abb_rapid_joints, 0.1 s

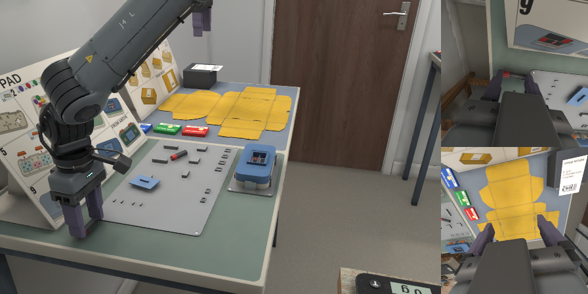R joints -9 -7 13 111 -25 -102 10, 370 -268 257, 0 0 -100, 0 -100 0, 94. L joints 18 27 -12 32 -39 -38 27, 392 464 21, 0 0 -100, -7 -100 0, 48. Torso joints 743. Base. Camera 9 964 470, 21 -87 -45, -97 -24 0
T_ROB_R: MoveAbsJ [-8.5,-7.4,13.4,111.1,-25.2,-102.2,10.4], vmax, fine, tool0;
T_ROB_R: g_MoveTo 94.0;
T_ROB_L: MoveAbsJ [17.8,27.3,-12.4,31.8,-38.9,-38.2,26.9], vmax, fine, tool0;
T_ROB_L: g_MoveTo 48.0;
Set_torso [743.4];
Set_base [0.0,0.0,0.0];

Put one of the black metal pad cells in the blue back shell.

T_ROB_L: MoveAbsJ [16.5,27.9,-11.9,35.0,-40.3,-39.4,28.8], vmax, fine, tool0;
T_ROB_L: g_MoveTo 42.3;
